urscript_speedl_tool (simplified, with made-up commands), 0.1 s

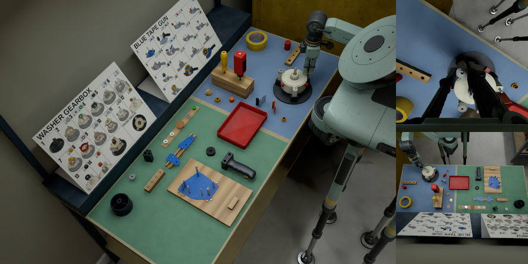R 363 1237 1229, -1 100 1, -9 1 -100, 23. Base. Camera 1343, -8 80 59, 100 10 0

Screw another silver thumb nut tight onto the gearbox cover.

speedl(in_tool([0.000, 0.001, 0.010, -0.09, 0.01, -2.10]), a=5)
rq_move(184)
set_base([0.000, 0.000, 0.00])
